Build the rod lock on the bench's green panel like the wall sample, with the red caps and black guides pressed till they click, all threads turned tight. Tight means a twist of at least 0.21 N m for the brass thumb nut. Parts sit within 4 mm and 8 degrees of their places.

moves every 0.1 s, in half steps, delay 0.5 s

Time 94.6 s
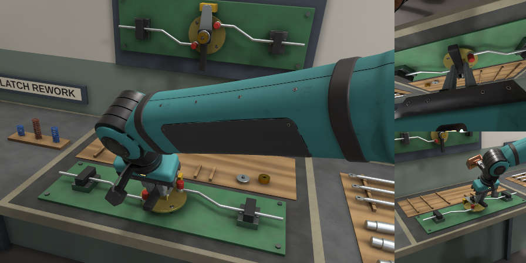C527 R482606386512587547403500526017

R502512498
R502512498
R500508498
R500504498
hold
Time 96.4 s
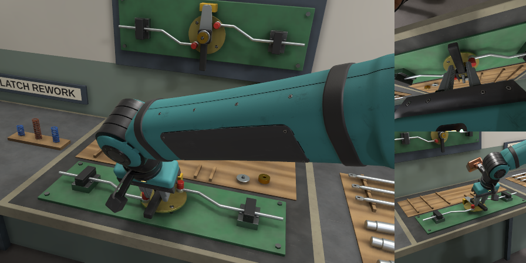C527 R482610386512587547403500525028

R609488549496482500500
R615496552496480500500
R615504554496478500500
R613510554496476500500
R613516556496476500500
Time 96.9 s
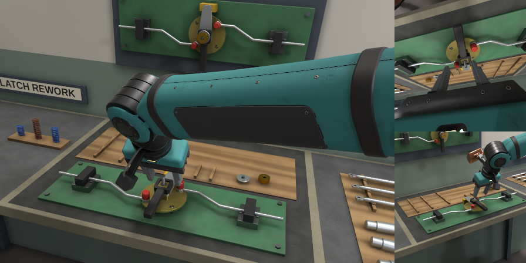C527 R487600389511588546403500523049

R613520556496476500500
R609526559498478500500
R601534557498480498500
R577538548500486498500
R548538538500492498500
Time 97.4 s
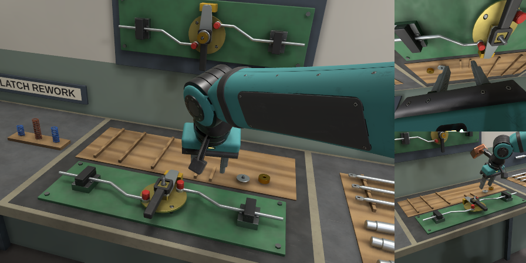C527 R511600400503590544400500507049

R523526521
hold
R502504500500500500500
hold
hold
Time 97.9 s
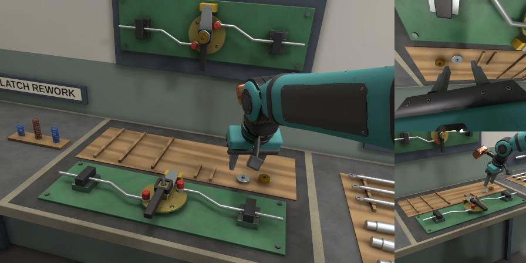C527 R532607413496591541400500492049

R498518508
R499536516
R497552522
R499550522
R499532514
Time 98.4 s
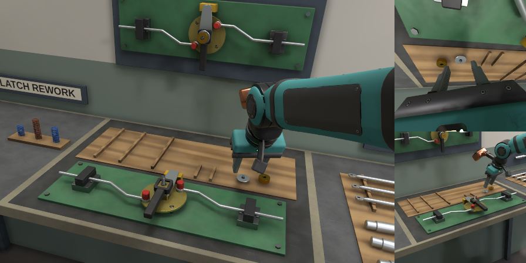C527 R534610415496591541400500491049

R500516506
R500502500
hold
R500498498500500500460
R500498498500500500460
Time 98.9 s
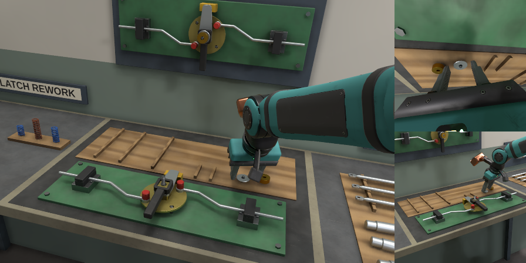C527 R533618418496591541400500491049

R500498498500500500463
hold
hold
hold
R500476498
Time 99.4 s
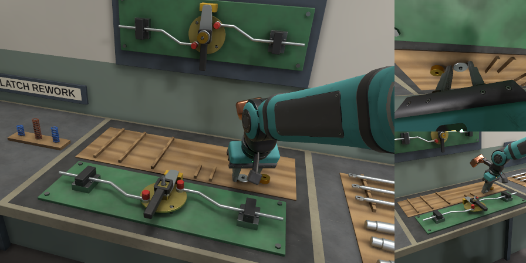C527 R533619419496591541400500491033

R498454496500498500500
R481428489500494500500
R459416478500490500500
R428420464500484500500
R406432453500480500500
R389452445500476500500
R383464442500474502500
R379476440500472502500
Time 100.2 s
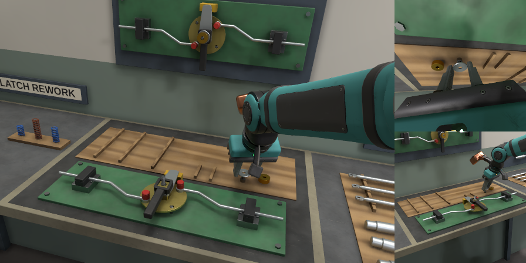C527 R533614419496591541400500490033

R379482438500474502500
R377490438500476502500
R383500440500478502500
R403512451498484502500
R432522465498490502500
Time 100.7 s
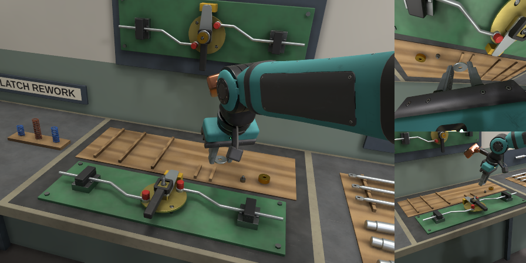C527 R514600409491591540403501476033

R463520482498494502500
hold
hold
hold
hold
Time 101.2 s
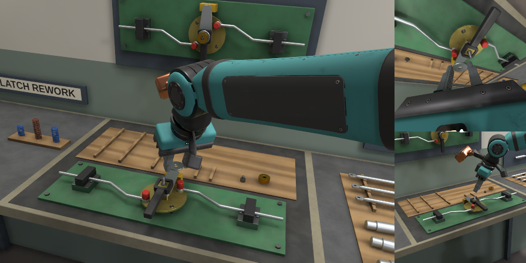C527 R489599397484591539408501460033

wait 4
R500502498
R500506498
R500510498
R500512498
R502512498
R502512498
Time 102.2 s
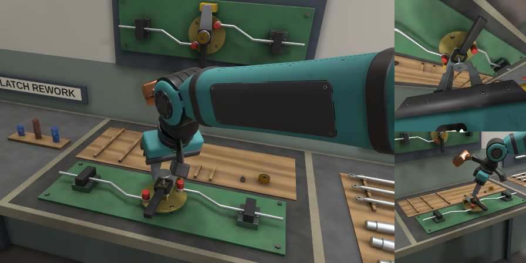C527 R484601395482591537410500457033

R500512498
R500514498
R500514498
R502512498
hold
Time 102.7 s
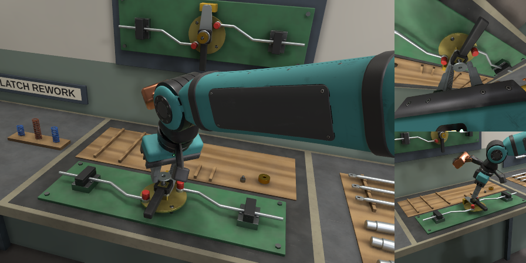C527 R484604395482591537410500457033

hold
R500498498
hold
hold
hold
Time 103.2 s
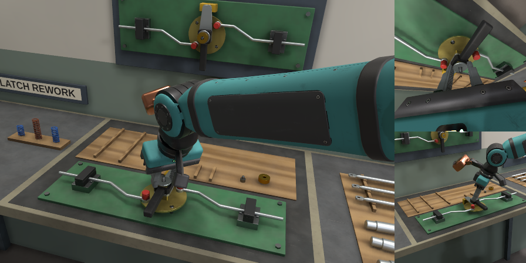C527 R484607395482591537410500457033

hold
hold
R500498498500500500511
hold
hold
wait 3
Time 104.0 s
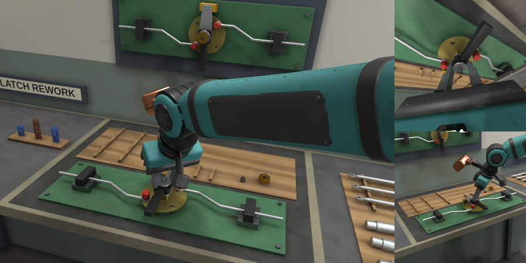C527 R484607394482591537410500457033

R502478500
R508458502
R537442512496494498500
R569444523492486494500
R600454537486480491500
R616470542481476489500
R624482546479472487500
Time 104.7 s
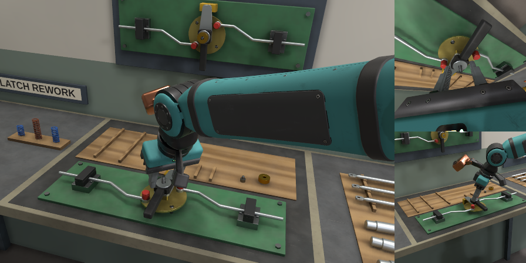C527 R484606395482591537410500457044

R626494546479468485500
R626500546479466483500
R626508546481468481500
R626516546481468481500
R624524544483470481500
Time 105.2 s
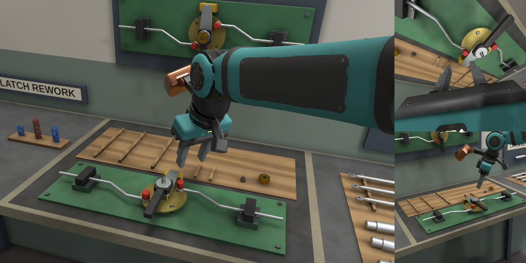C527 R501596401483595527415500447044

R620538542483472481500
R610550539487476483500
R582558528491482486500
R551556517494488490500
R522540507
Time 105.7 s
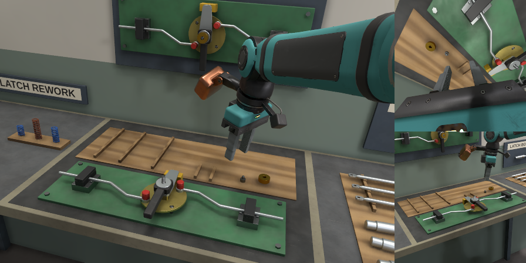C527 R528597412490599509431500428044

R508520502500496496500
hold
hold
hold
hold
